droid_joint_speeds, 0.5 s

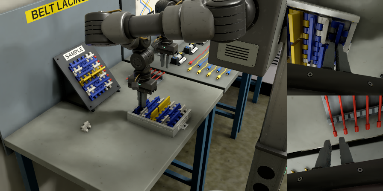R joints 83 28 -118 95 -59 -9 -114, 493 -232 68, 0 0 -100, 100 0 0, 18. L joints 79 13 -116 104 -65 -17 89, 413 114 59, 0 1 -100, 100 -1 0, 5. Torso joints 906. Base. Camera -181 1057 815, 44 -71 -54, -85 -53 0

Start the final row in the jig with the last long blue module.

[0.00, 0.00, 0.00, 0.01, 0.00, -0.01, 0.00, 0.84, 0.00, 0.00, 0.00, 0.01, 0.00, -0.01, 0.01, 1.00, 0.000, 0.000, 0.000, 0.000]
